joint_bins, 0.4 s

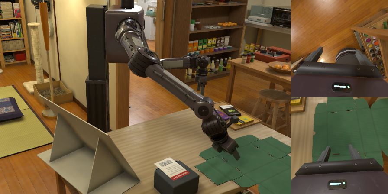R joints 57 77 -86 60 -31 34 54, 524 -565 805, 53 33 -78, 53 -85 0, 60. L joints 18 -2 9 80 -33 -98 24, 532 228 749, 0 0 -100, 0 -100 0, 110. Torso joints 711. Base. Camera 153 -1602 1494, 1 92 -40, 100 1 3

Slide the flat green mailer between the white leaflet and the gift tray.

128 121 126 109 127 140 121 138 128 128 128 128 128 128 128 255 128 128 128 128
